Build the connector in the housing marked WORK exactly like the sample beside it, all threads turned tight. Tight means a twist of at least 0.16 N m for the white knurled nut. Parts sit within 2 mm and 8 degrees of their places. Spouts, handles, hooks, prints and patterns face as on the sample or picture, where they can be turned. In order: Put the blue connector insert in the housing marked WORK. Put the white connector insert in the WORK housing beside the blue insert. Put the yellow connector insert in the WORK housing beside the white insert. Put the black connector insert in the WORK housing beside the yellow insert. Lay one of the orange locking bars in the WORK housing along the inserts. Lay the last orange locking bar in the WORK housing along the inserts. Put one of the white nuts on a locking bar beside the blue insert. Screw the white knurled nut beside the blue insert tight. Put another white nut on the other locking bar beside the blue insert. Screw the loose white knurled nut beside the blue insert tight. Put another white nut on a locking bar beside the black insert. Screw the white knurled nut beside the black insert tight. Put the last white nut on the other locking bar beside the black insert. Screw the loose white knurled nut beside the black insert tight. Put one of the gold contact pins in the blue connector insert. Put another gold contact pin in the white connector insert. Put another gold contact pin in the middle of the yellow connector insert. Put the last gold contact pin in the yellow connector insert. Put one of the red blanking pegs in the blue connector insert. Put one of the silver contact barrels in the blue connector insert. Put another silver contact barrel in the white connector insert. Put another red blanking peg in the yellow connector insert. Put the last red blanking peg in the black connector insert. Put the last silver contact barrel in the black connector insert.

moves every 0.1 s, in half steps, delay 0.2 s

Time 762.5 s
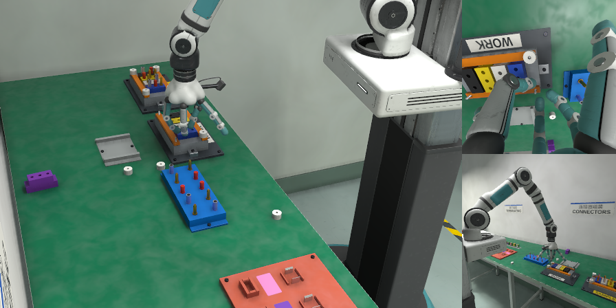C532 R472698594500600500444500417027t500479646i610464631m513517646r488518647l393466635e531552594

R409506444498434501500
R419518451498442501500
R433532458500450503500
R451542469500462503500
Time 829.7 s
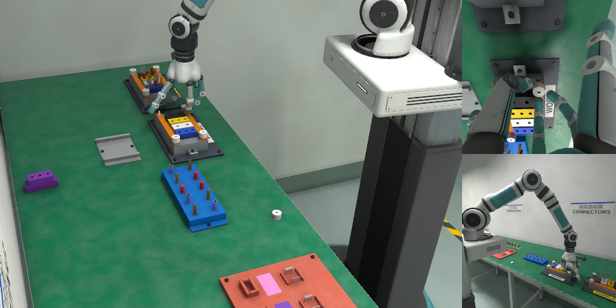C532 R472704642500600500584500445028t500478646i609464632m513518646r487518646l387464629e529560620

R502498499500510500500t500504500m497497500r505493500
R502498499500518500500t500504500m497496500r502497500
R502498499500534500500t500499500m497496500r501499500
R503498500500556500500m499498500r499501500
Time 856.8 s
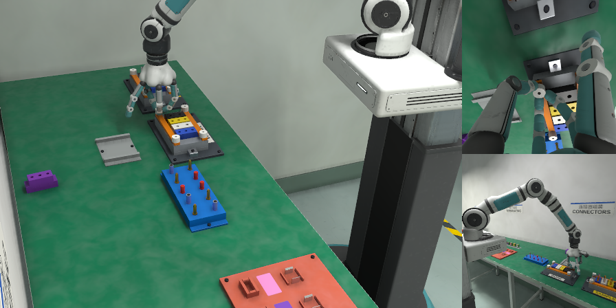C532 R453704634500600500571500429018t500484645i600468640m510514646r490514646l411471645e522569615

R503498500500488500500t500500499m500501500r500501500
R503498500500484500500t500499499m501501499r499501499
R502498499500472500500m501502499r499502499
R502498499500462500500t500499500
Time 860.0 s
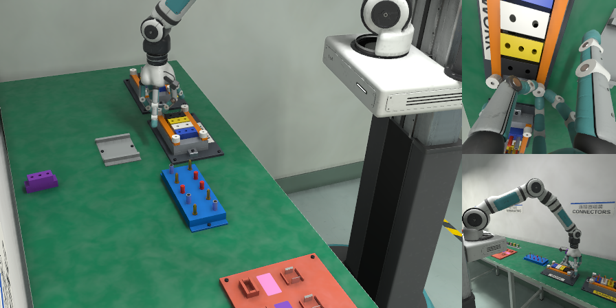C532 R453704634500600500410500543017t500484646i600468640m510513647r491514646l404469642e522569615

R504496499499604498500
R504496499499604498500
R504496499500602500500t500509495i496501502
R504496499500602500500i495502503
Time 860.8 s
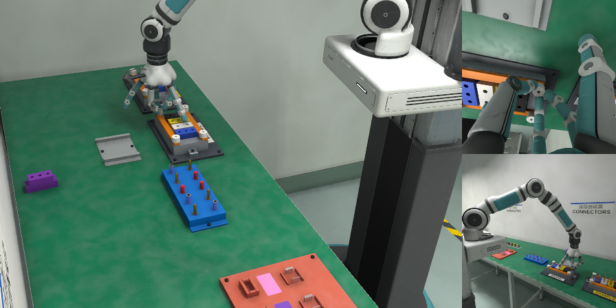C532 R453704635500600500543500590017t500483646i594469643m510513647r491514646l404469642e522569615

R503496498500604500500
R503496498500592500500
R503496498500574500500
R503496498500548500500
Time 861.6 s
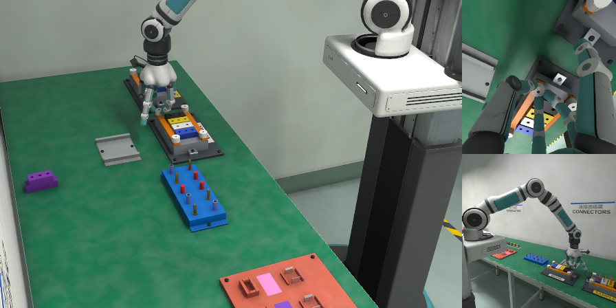C532 R453704635500600500600500495017t500483646i589471645m509513647r490513646l404469642e522569615

R502494499500492500500t500502499m499499499r501498499
R502494499500492500500t500499500m500501500r500501500
R502496499500492500500m500501500r500501500
R502496499500488500500m500501500r499501500
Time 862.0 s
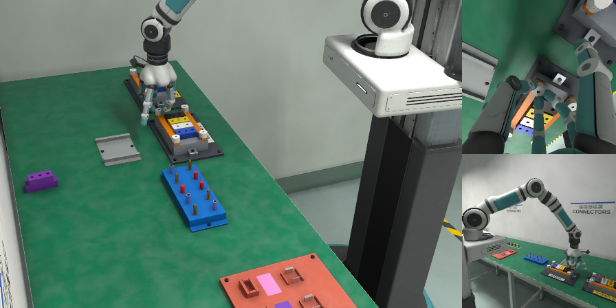C532 R453704635500600500600500497018t500482647i589471645m509513647r490513646l404469642e522569615

R503496498500480500500t500499499m501500499
R502498499500460500500t500497499m502502499r498502499
R502498499500436500500t500496500
R502498499500416500500t500498500
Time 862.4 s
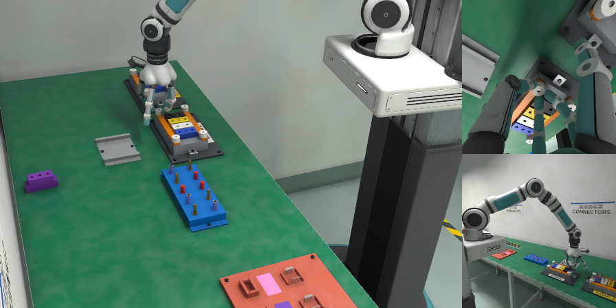C532 R453704634500600500600500507021t500481647i589471645m510515647r489515647l404469642e523569615

R503498500500402500500i511497494m502502500r499502500l493498495
R503498500500398500500i515495491l491497494
R503498500498398501500i518494488r499501501l491497493
R502498499498396501500i512496491l491497493
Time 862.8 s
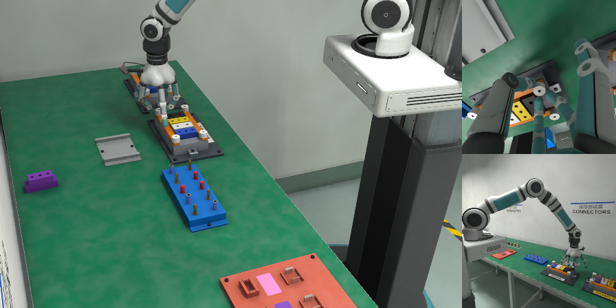C532 R453704634500600500578500563026t500478646i591470644m512517646r488517646l403468642e522569615

R503498500500396500500i509497492l492497493
R503498500500396500500i506498495l493498494
R502498499500398500500
R502498499500398500500
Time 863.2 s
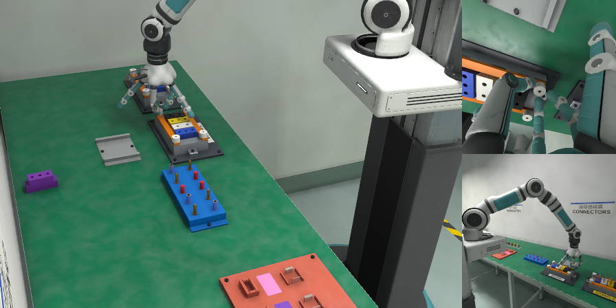C532 R453704634500600500511500599028t500478646i608465633m513518646r487518647l391464633e523569615

R502498499500396500500
R501498502500396500500
R501498502500396500500
R503498500500398500500
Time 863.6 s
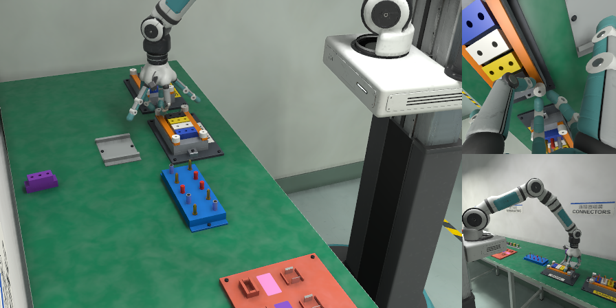C532 R453704634500600500437500578028t500478646i612463629m513518646r487518647l388464630e522569615

R502498499500398500500
R502498499500396500500
R502498499500396500500
R503498500500398500500
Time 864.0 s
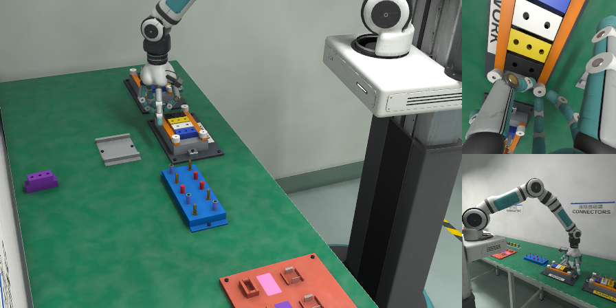C532 R453704634500600500401500510028t500478646i612463630m513518646r487518647l388464630e522569615

R503498500500398500500
R502498499500396500500
R502498499500396500500
R502498499500396500500
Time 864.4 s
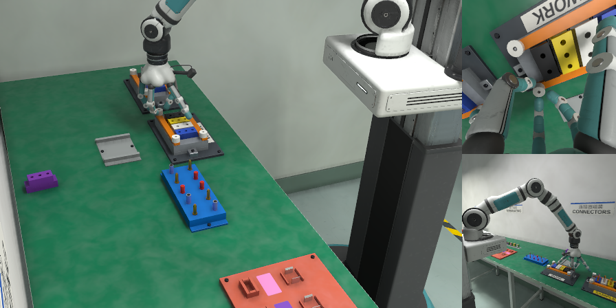C532 R453704634500600500423500437028t500478646i612463630m513518646r487518647l388464630e522569615

R503498500500396500500
R503498500498398501500
R503496500498398501500
R502496499501396502500
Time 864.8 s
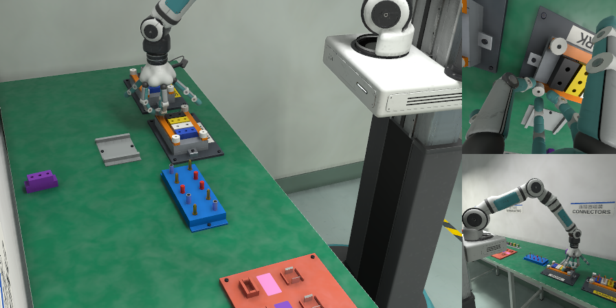C532 R453704634500600500491500400028t500478646i612463630m513518646r487518647l388464630e522569615

R502498499501396502500
R502500499500408500500
R503500500500426500500
R503500500500452500500
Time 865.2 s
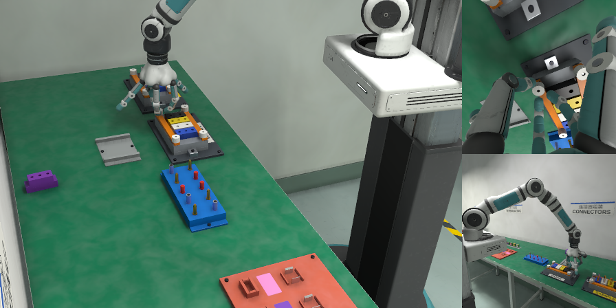C532 R453704634500600500564500423028t500478646i612463630m513518646r487518647l388464630e523569615

R503498500500480500500
hold
hold
Rt500499501r501500500
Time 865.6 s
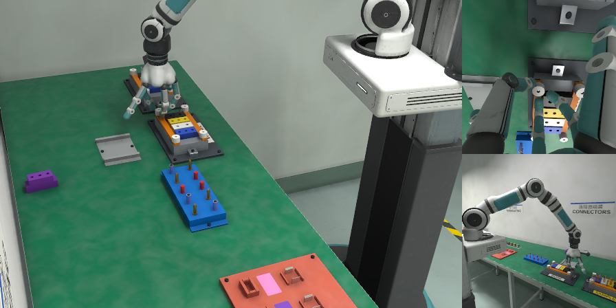C532 R453704634500600500588500453028t500478646i612463630m513518646r487518647l388464630e522569615

R500498500500504500500t500503501m498498501r503497500
R500498500500508500500t500504500m497497500r503496500
R502498499500514500500t500506500m497496500r503495500
R503498500500522500500t500506500m497495500r503495500
R503498500500542500500t500501500m497496500
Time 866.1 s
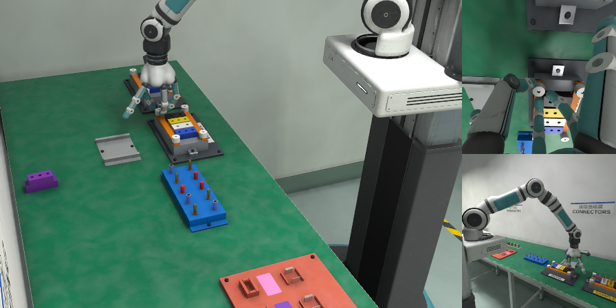C532 R453704634500600500587500450024t500480647i612463630m512517647r489516647l388464630e522569615

R503498500500566500500t500503498m499498499r502497498
R503498500500586500500t500507496i498501502m497496497r504494496l501500501
R502498499501596502500t500512494i494502505m495494495r506492494l505501504
R503498500500602500500t500512494i494502505m495493495r506491494l508502507
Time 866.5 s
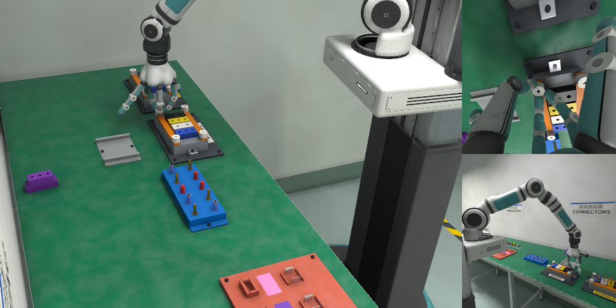C532 R453704634500600500566500425019t500481647i612463630m510513647r490514648l388464630e522569615

R503498500500604500500t500512494i494502505m494493495r506490494
R503498500500604500500i494502505l506502505
R503498500500604500500t500511494i494502505l505502504
R503498500500604500500i494502504l504502503
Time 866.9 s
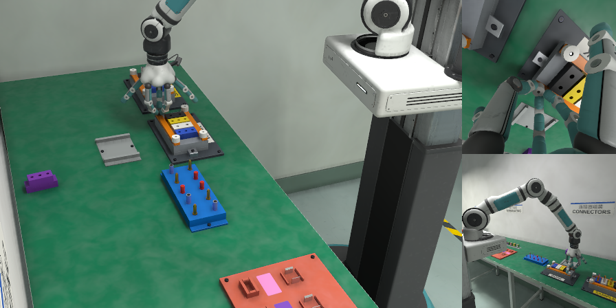C532 R453704634500600500496500400017t500483647i607465634m509513646r491514647l394465635e522569615

R503498500500602500500i494502504m495492495l503501502
R503498500500602500500
R503498500500604500500i495502503l502501501
R503498500500604500500i495502503r506489494l503501502
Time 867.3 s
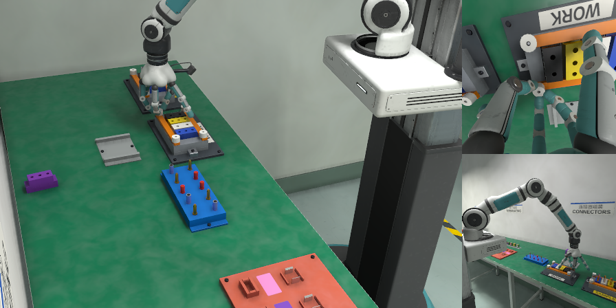C532 R453704634500600500427500432017t500484646i599468640m509514646r491514647l400467640e522569615

R504496499500604500500
R504496499500604500500i497501502l504501502
R503498500500604500500
R503498500500604500500
